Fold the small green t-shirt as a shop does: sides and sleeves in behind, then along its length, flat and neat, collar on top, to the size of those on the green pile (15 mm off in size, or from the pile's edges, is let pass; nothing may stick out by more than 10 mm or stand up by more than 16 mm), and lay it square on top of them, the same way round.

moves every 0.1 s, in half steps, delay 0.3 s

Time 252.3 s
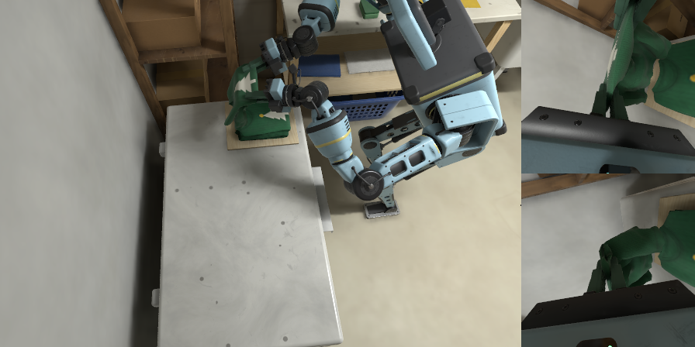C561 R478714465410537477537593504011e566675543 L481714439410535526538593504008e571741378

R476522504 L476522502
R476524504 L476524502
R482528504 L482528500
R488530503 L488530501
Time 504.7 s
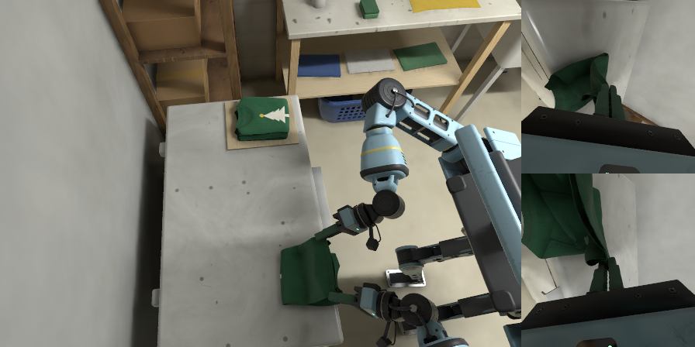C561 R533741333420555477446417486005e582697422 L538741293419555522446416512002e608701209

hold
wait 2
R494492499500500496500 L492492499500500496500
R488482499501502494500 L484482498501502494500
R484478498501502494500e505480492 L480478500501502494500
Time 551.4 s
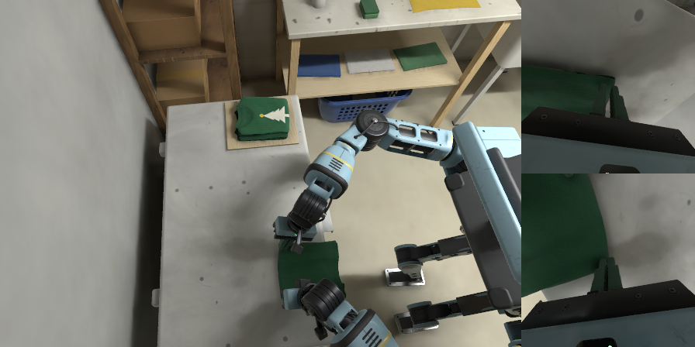C561 R509758331468593480406467498005e572712406 L514759296469593519405471487009e588714234

R529492509503506510503 L528490499501502512503
R529494507503506512500 L528490499503500512500
R529494507501506512500 L528494499503500512503
R531494507501506512500 L528494499501500512500
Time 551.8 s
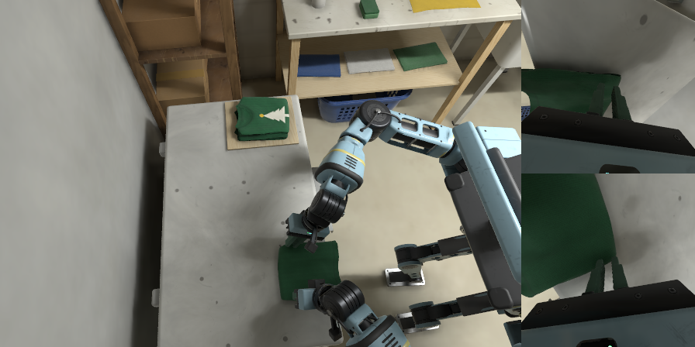C561 R516755333459589482409458503014e574709412 L520756296460589519409461487015e592713227

R532496505503508512505 L530494501501502512503
R532498505503508512500 L530494501501502514500
R532498505501506512503 L530496501501500514503
R536498505497504512500 L532500503501498512500
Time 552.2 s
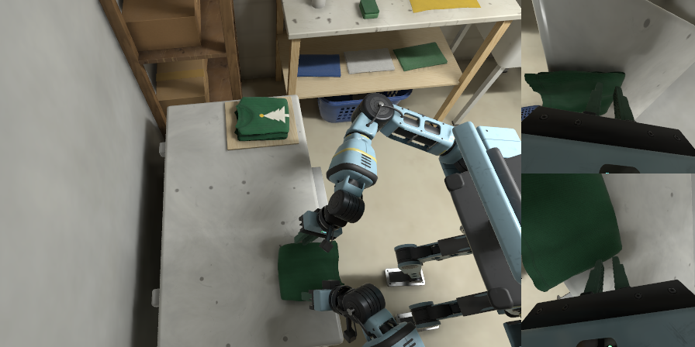C561 R523754335449585485414450506017e575706416 L526754296451585520413453486021e596712220

R536500503497504512503e507492513 L534500503503498510503e512496483
R538502504497504512500e507488511 L536500501503498510500
R540502504497502512503e505496511 L536500499501496510503
R540502504497502510500e503500510 L536502501501496510500
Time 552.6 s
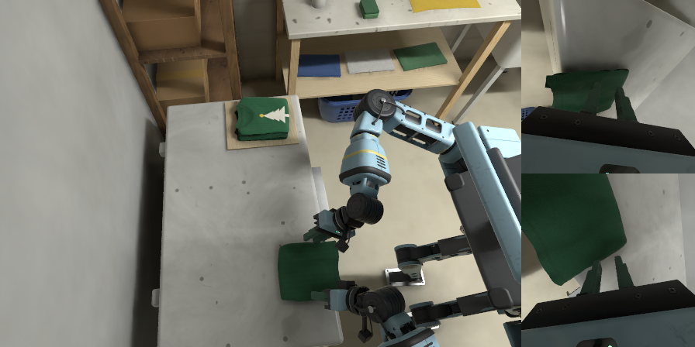C561 R530753336441580488419442510025e577705419 L533753296442579521418444486027e599712215

R538504504495504510500 L536504503501498510503
R538506504495504512500 L536506503501498510500
R536506503497502512505 L536504503503498510503
R532506503497504512500 L534506503503496510500
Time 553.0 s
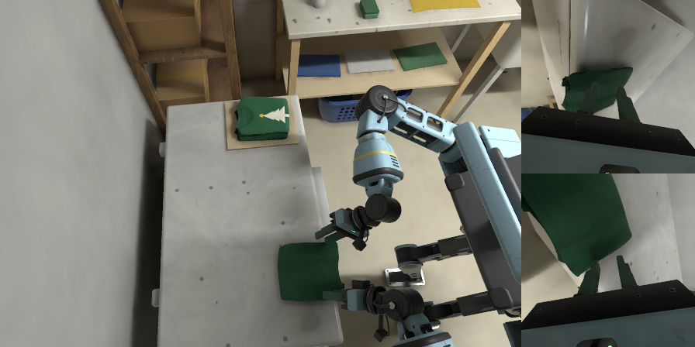C561 R539754337434574487425435514031e578704421 L541753296435573521424437483033e602712212

R528506501497504512503 L528506503501496510503
R522508502497502510500 L524506502501498510500
R518508502497502510503 L522508502501498510503
R514512499497504510500 L518510502501496510500
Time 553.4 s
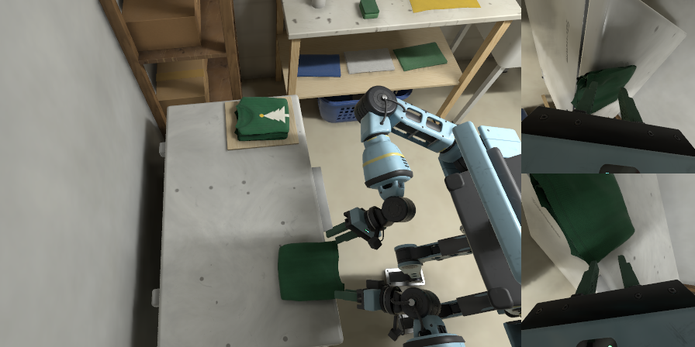C561 R547755337427567486432429518036e577705421 L549755297429567520430432481039e603714210

R512518499495504510500 L514512501503496510503
R512524499495502510500 L512516501503498508500e498512500
R510526499495502508505 L510522503503498508503
R508530499495502508500e492518481 L508526505503498510500
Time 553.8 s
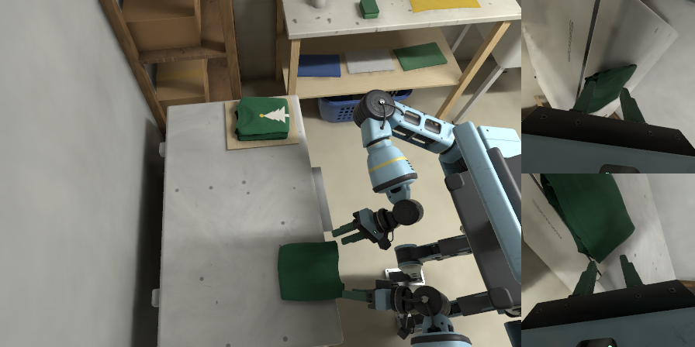C561 R551757337422560486438425522042e576707419 L554756297423561519436426479045e602717210

R506534497497502508503 L506530503503498508503
R504534496497502508500 L506530503503496508500
R504532496495502508500 L504528502503496508500
R502520500 L502518502
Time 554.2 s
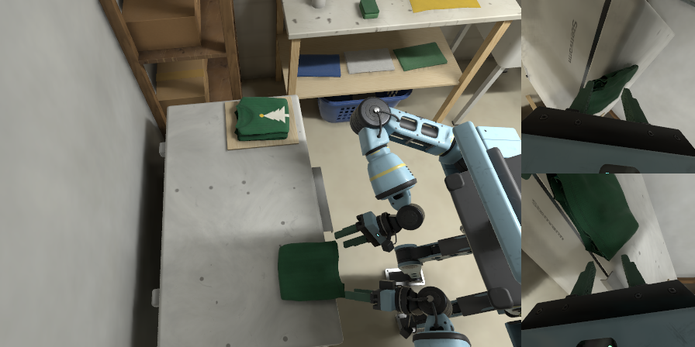C561 R553763337418555485443422526047e574711416 L556761298419555519442422476051e601722211

R500506500
hold
hold
R498500498500500504500 L498502502501500508503
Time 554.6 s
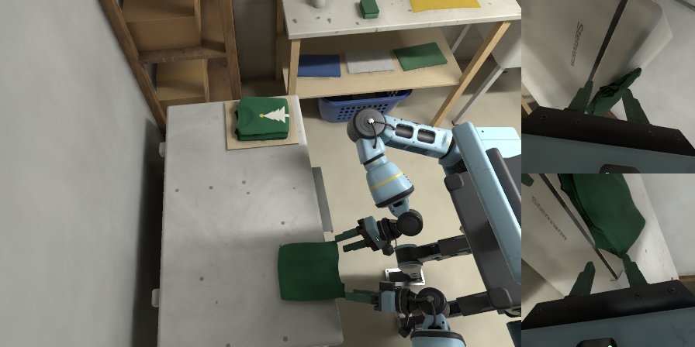C561 R554769337415550485448420529050e572717413 L557767298415550518447420473054e600728212

R496500498499500510500 L496502504502498516504e495516508
R494500497499500510500 L496502504502498518500
R492500497499500510503 L496502504502498518500
R490500497499500510500e497494488 L494502503502498518500
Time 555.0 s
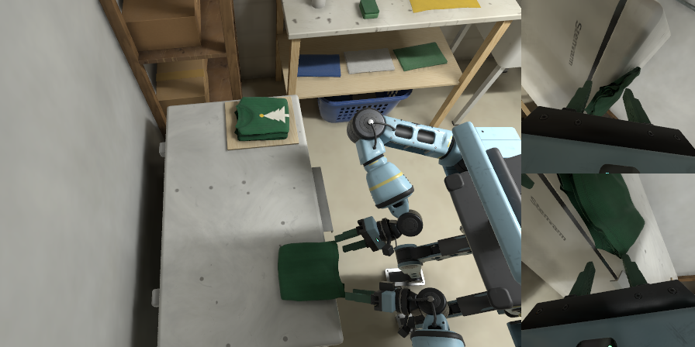C561 R554769336414548485450419529050e572717412 L556767299413546518450418472058e600729212

R490498497499500510500e497486486 L492502503502498518503
R490498497499500510500e497486486 L492502501502498518500
R490498497499500510500e498486482 L492502501502498518500e497516508
R488500495499500510500e499470472 L492502501502498518500
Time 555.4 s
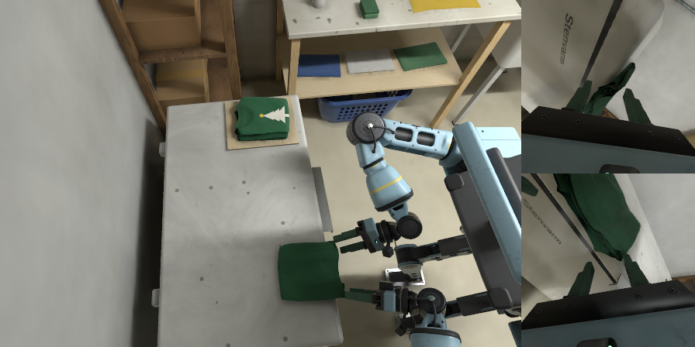C561 R552769336410541484456415530053e572717410 L555767300407533518463412470061e599734214

R486500497499500510500e502460460 L490500503502500520500
R486500499499502508500e504456458 L490504501502500518500
R486498499499502508500e504456460 L488500499504500518503
R484498498499500510500e506458456 L486500499504500518500
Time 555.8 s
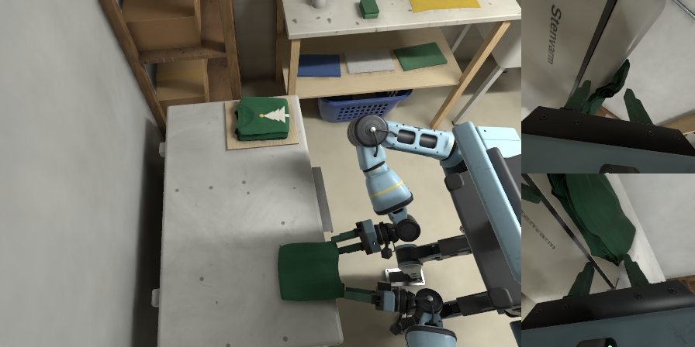C561 R550769335407534484463412530053e571713405 L553768300403519517476408469061e598738216

R482500498499500510500e506464460 L488502499502500516500
R480502498e504480480 L486504499501500510500
R480498498e505486494 L482498498
R488500499e502494500 L488500501
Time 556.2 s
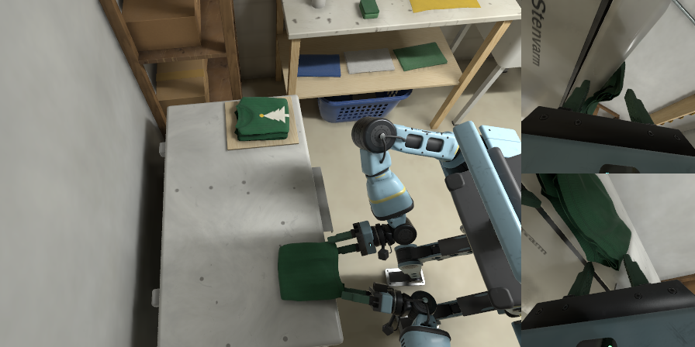C561 R546769335405526484470410531053e572702394 L550768300402504517491406466064e599742217

hold
R500498500
hold
hold
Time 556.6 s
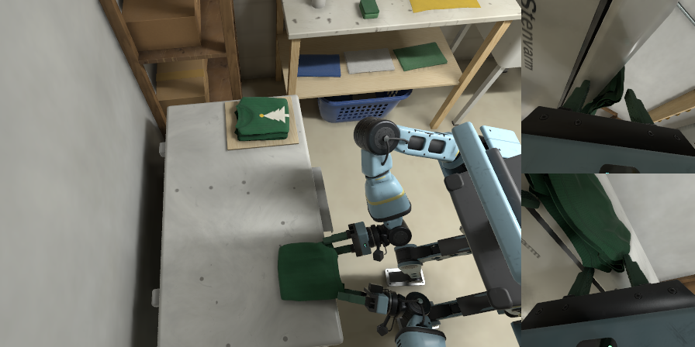C561 R543769334405526484470410531053e573700393 L547768300402502517492406466064e598742217

R506500501
R510502501
R512502501
R514502501
R514500501
